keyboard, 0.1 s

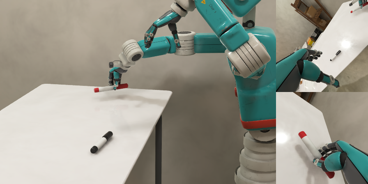R -91 447 1563, -13 99 -9, -54 0 84, 13, tips 11 20 82, 14 43 83, 3 42 82, -8 40 81, -18 39 72. L 63 217 1144, 0 100 0, 98 0 -22, 63, tips 10 8 81, 14 -69 82, 3 -70 83, -8 -70 80, -19 -69 68. Camera 1233, 0 29 96, 100 1 0

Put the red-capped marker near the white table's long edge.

R> x13 little 0 2 0
